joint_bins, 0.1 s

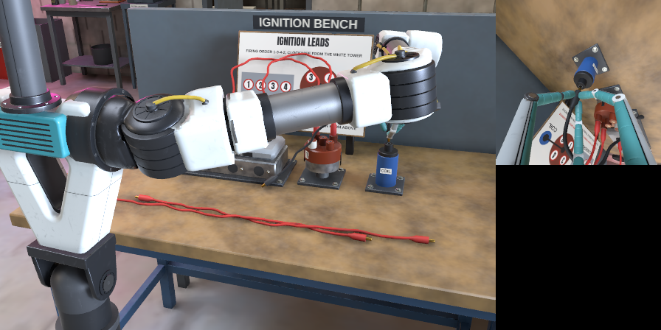R joints 113 66 -114 83 106 -57 -111, 706 -490 168, 45 23 -86, -53 85 -5, 11, tips 0 -14 198, 7 3 196, -12 8 198. Torso joints 367. Base. Camera -615 -610 699, 84 34 -43, 36 -93 -4

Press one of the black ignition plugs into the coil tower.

127 130 128 131 127 131 128 0 128 128 128 128 128 128 128 128 128 128 128 128 128
